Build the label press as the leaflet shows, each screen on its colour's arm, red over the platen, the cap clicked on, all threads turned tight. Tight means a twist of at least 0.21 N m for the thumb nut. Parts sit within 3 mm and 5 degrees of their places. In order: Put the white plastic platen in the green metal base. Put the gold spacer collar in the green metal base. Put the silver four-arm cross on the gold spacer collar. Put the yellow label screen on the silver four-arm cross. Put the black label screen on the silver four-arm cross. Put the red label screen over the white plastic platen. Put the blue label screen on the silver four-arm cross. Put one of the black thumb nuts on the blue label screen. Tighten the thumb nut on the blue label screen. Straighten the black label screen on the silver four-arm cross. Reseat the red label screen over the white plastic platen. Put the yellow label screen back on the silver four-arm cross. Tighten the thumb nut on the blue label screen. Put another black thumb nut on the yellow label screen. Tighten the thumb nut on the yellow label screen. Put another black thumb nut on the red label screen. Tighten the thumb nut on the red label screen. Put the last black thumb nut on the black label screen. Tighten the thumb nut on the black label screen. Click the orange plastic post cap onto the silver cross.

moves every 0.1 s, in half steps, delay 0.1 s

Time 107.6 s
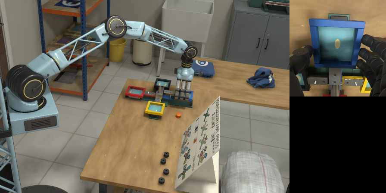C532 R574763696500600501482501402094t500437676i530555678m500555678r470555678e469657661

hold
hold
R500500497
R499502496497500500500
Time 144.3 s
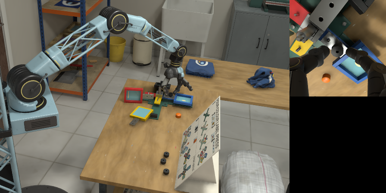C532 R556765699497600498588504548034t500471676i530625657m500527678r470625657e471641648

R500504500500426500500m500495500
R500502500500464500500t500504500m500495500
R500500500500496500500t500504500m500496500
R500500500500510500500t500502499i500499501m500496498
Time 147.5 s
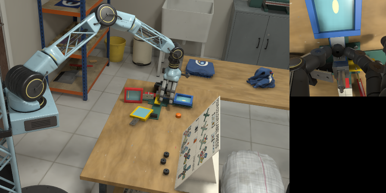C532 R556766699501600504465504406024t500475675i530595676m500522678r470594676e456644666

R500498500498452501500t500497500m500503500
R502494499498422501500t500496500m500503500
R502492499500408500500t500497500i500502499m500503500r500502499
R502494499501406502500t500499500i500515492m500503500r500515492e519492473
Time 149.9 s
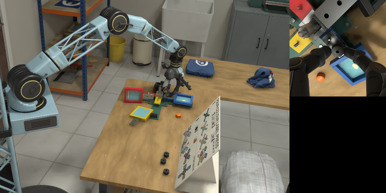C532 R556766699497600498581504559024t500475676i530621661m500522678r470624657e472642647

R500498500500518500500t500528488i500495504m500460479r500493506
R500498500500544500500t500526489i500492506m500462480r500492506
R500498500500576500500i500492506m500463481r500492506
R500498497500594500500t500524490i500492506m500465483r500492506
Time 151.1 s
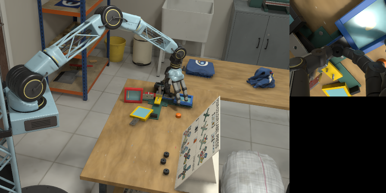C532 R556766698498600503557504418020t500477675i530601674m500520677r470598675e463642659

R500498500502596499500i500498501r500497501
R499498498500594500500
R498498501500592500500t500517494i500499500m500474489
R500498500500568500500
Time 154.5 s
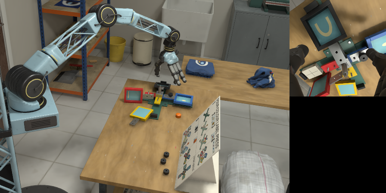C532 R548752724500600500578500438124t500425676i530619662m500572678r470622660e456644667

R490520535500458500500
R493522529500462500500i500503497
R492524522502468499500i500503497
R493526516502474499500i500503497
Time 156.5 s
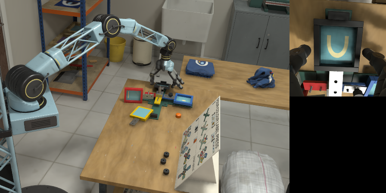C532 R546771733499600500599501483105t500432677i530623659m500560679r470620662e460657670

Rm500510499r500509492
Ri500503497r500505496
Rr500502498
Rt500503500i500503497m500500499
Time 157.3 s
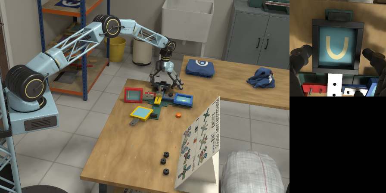C532 R546772734500600500599500483103t500437676i530622660m500563678r470622659e460658670

Rt500494500m500499500
Rt500508500i500501499m500478499r500500499
Rt500522499i500498502m500459494r500497503
Rt500534496i500494504m500448488r500493505
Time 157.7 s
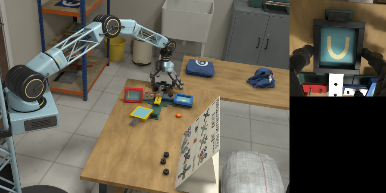C532 R546772734500600500599500483096t500438676i530621661m500557678r470622660e460657670

Ri500493506m500452489r500493506
Rt500535495i500492506m500452488r500492506
Rt500532497i500492505m500456491r500492505
Rt500528498i500493505m500460493r500493505
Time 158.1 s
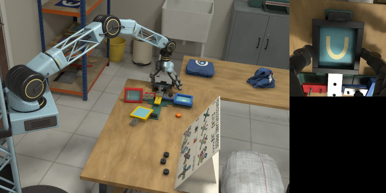C532 R546772734500600500599500483093t500439676i530613666m500555678r470613666e461658670

Rt500524498i500494503m500464494r500494504
R502486499t500535496i500495503m500451488r500495503
R502468499502500499500t500537495i500497502m500447486r500499501
R500446497510500497500t500538495i500495502r500499500
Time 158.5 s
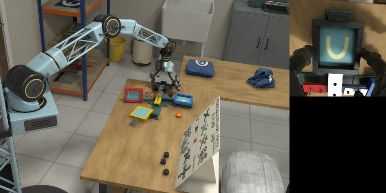C532 R546772734500600500599501483093t500439676i530604672m500555678r470605672e460657670

R497434497520500496500i500497501r500499500
R498432501527500495500i500498501m500447486r500499500
R501444510530500495500i500496502r500497502
R502478512527500495500r500495502
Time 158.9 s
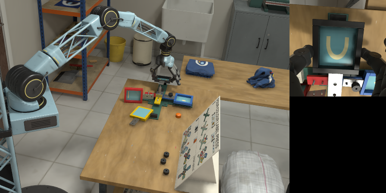C532 R546759734503599513599500483093t500439676i530601674m500555678r470603673e458643664

R502520506525500495500i500497501r500496502
R500544500519500497500i500498501
R500544500512500498500i500498501r500497501
R500528500
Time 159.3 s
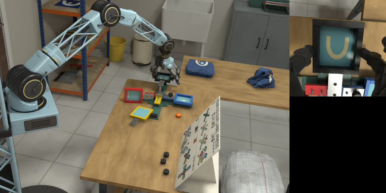C532 R546761736506595529599499483093t500439676i530597676m500555678r470599675e461637656

hold
Ri500499500r500498501
hold
hold
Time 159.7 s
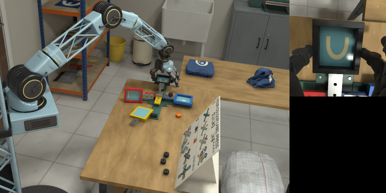C532 R546764736506595531599499483093t500439676i530595677m500555678r470596676e462638656

R499504498
R497512497501500502500
R497516497e500506503
R500516497
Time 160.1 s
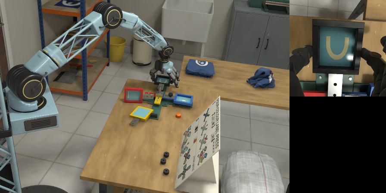C532 R546766736506595532599500483093t500439676i530594676m500555678r470595676e463638656

R500512500
R502510499
R502510499
R499514498
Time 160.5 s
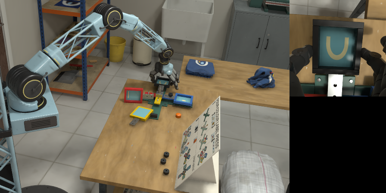C532 R546769736506595532599500483093t500439676i530594676m500555678r470595676e463640656

R499516498
R502514499500502500500
R502510499
hold
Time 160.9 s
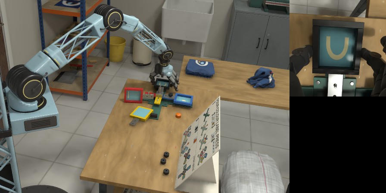C532 R546772736506595532598500482093t500439676i530594676m500555678r470595676e464642657

hold
R499500498t500527498m500461493
Rt500508500m500488500
Rt500499500m500500501
Rm500501500
Rt500499500
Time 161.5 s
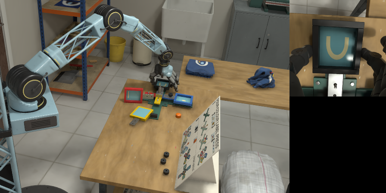C532 R546772736506595532598500482096t500438676i530594676m500557678r470595676e464642657

Rm500500499
R500498500t500497501m500502500
R500492500t500490501i500511494m500509500r500511494
R500476500t500484500i500519489m500516500r500518490
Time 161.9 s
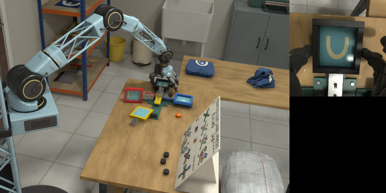C532 R546772735506595532598500482099t500436676i530594676m500559678r470595676e464642657

R500458500t500483500i500520488m500516500r500523486
R499436498496510501500t500487499i500518488m500512500r500518488
R496420498490522501500i500513491r500512491
R489416496483536504500t500498500r500506494
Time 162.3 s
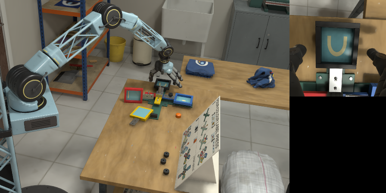C532 R546764735507595531598500480134t500418677i530616664m500576678r470618663e461637657

R485422492477548509500t500501500i500504496
R483436486473556512500t500502500r500504497
R479446478475558513500t500502500
R473458471477558517500t500502500
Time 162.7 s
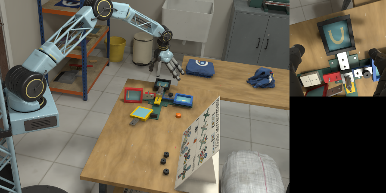C532 R543748733508599514587500450138t500418676i530623658m500578678r470620661e449633665

R470468465477558519500r500502498
R468480465480558522500i500501500
R468488465482558525500
R469492461485558526500
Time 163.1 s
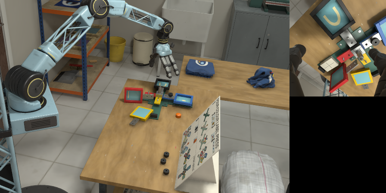C532 R537741726498600498558500419136t500419676i530625657m500578678r470625657e446635669

R471494459486558527500
R468498459490558529500
R470500458495558531500
R470500458499558530500
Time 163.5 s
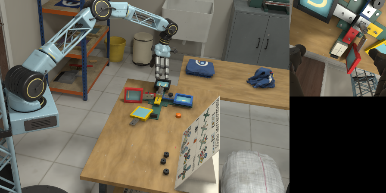C532 R530740718477597495520499402135t500420676i530625657m500578678r470625656e449637668

R470500458502558530500
R468502459505558530500e518480469
R471502456507558530500
R468504456510558528500
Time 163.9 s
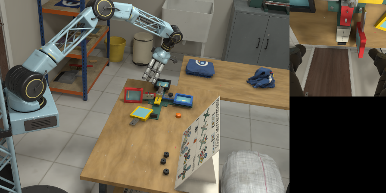C532 R523739709459591509478500402135t500420676i530625657m500578678r470625656e453633661

R467504455513558528500
R463506453516558526500
R464508452518558524500
R463508450521558522500
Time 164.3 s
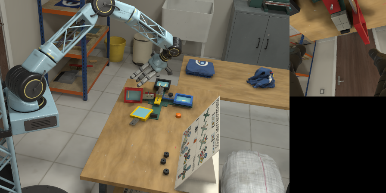C532 R516740701452580536440500420136t500420676i530625657m500578678r470625656e454624651

R462510451521558519500e495454447
R460516450523556515500e493458451
R457520452524556513500e498464452
R458530454525554511500e508478454
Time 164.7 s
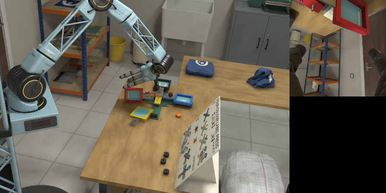C532 R509742692464566566412500452136t500420676i530625657m500578678r470625656e453614640

R464538457525550508500e519494463
R471544469519542504500
R480546480515534503500
R488544489510520502500
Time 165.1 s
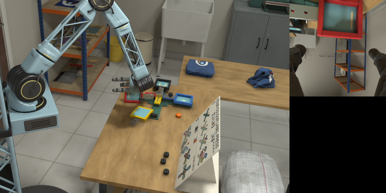C532 R502749684489551585401500487136t500420676i530625657m500578678r470625656e456612633

R496540493506510500500
R499522498
R497508500
hold
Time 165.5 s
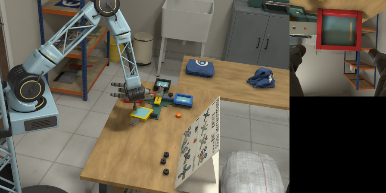C532 R500757682497547588400500497136t500420676i530625657m500578678r470625656e462617633

hold
R500506506500502500500t500501500m500499500
R497510515t500504500m500496500
R497514521
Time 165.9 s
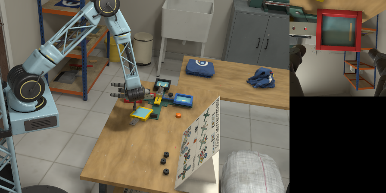C532 R500757683498547588400500498135t500420676i530625657m500578678r470625656e462617633

R497514521m500496500
R497512521t500502500m500496500
R498510520e499510517
R500506516t500502500
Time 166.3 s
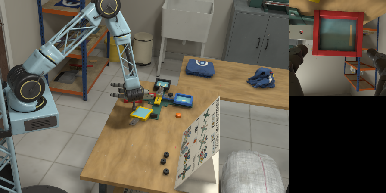C532 R500760687498547588400500498126t500424677i530625657m500573678r470625656e462619635

R501504510i500499500m500495501r500499501
R500502506t500509501i500497503m500483501r500494505
Rt500501499i500500499m500501499r500500501
Rm500505499r500501499
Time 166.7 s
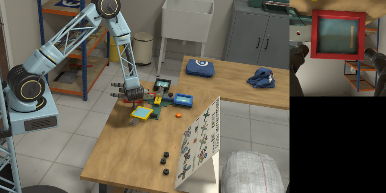C532 R500761690498547588400500498116t500427677i530624658m500566679r470624658e462620637

Ri500501499m500509499
Rt500500499m500498500
Rt500504500m500492500
Rt500508500m500489500
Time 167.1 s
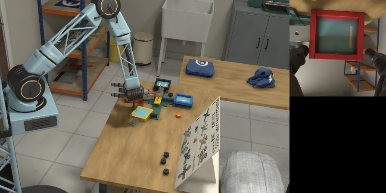C532 R499761690498547588400500498120t500427676i530622660m500570678r470624657e462621637

Rt500510500m500490500
Rt500510500m500496500
Rt500503501i500501499m500490500r500499501
Rt500516502i500498502m500468498r500494505
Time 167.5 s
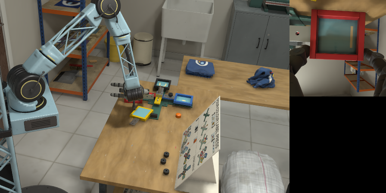C532 R499761690498547588400500498106t500433676i530623659m500562678r470624657e462621637

Rt500529500i500494505m500449491r500493506
Rt500535498i500492507m500447489r500492506
Rt500539496i500491507m500445487r500492506
Ri500493505r500492506
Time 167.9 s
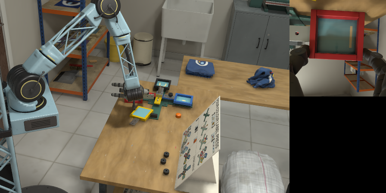C532 R499761690498547588400500498103t500432676i530617664m500559678r470618663e462620637

Ri500495504r500492505
Ri500496503r500492505
R500496500t500536497m500447488r500492505
R500478500t500534498m500449489r500492505
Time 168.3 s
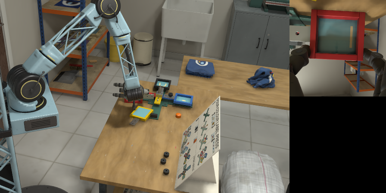C532 R499761690498547588400500498103t500434676i530610669m500559678r470608669e462620637

R500458500500498500500t500533498m500450490r500492504
R500442500497488500500t500532498m500452491r500493503
R504442502493474498500t500531498r500495502e469468495
R508454504489454496500m500453491r500496502e477490517
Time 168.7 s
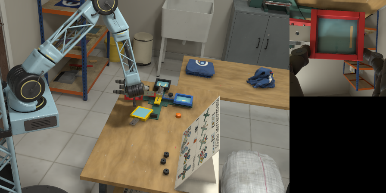C532 R499754690495547588400500495103t500433676i530608670m500559678r470598675e458615635

R507470505486438496500e493512529
R508480506482430494500t500531499m500454492
R508480506482428491500
R505480509484426490500t500530499
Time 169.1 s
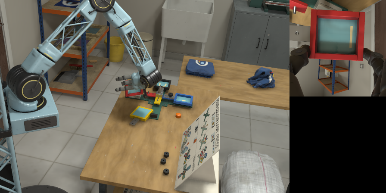C532 R500747690464556575410501457103t500433676i530608670m500559678r470594676e456615639

R505482512485426489500t500531499
R506484513488428486500t500535498m500448489e497538549
R504484515490428485500t500538497m500445487
R501486517491426484500
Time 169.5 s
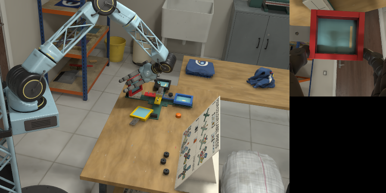C532 R501743692438567542444500417103t500433676i530608670m500559678r470594677e456622647

R501488520495426481500
R498492520497426481500
R498492520499426483500
R498496520501426483500
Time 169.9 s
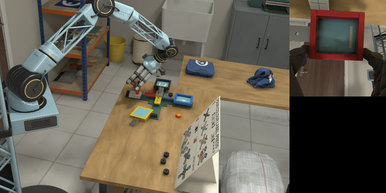C532 R501740694435576505493501400103t500433676i530608670m500559678r470594677e453627656

R498498520504428481500
R497498518507428481500
R496496519509426482500
R497500518510426484500
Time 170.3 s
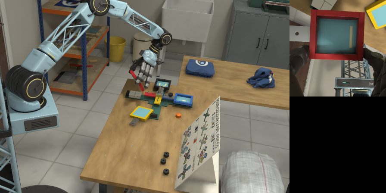C532 R501740697451584477544501410103t500433676i530608670m500559678r470594677e446628663

R496500517511426485500
R496500514514426488500
R496500514515426490500e451460494
R498500513516428491500e454456486
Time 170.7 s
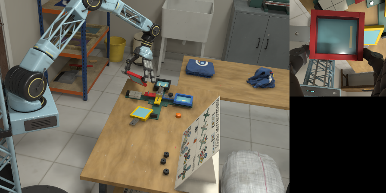C532 R501740700476591465584501445103t500433676i530608670m500559678r470594677e436622665

R498500513518428493500
R498500510519428497500
R499500508520428499500
R501500510520428502500e488460461
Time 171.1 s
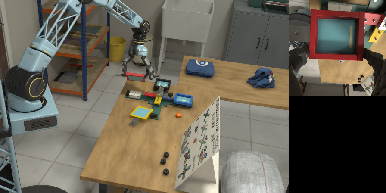C532 R501741703498595470600501495103t500433676i530608670m500559678r470594677e429613661

R499502511519430504500e496466461
R501502510516430507500
R502502509516430510500
R502502509516428513500
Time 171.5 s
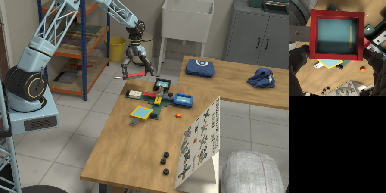C532 R502741706507599484589501546103t500433676i530608670m500559678r470594677e428605652

R503504510516428513500
R505504509513430515500
R505502509510430518500
R505504512508430519500
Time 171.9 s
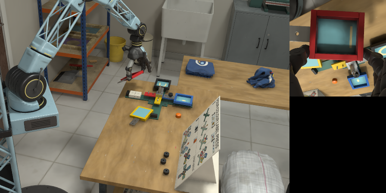C532 R502742708503600497553500585103t500433676i530608670m500559678r470594677e437603642

R503506513507430520500
R504506515504430520500
R506506513501428520500
R504508515498428520500
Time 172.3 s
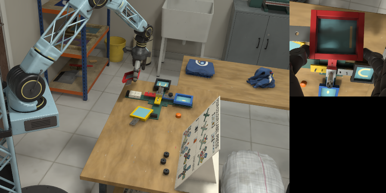C532 R503743711490600500504500600103t500433676i530608670m500559678r470594677e450609637

R503508516496430519500
R503510516491430518500
R503512516490430516500
R501514517487428516500
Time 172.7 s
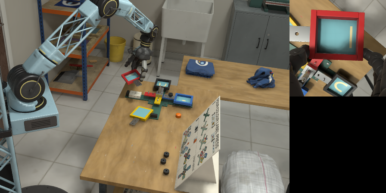C532 R503744714479597489453501588103t500433676i530608670m500559678r470594677e460620640

R502514514486430514500
R499516514486432512500
R499516511486436509500
R498516510487444506500
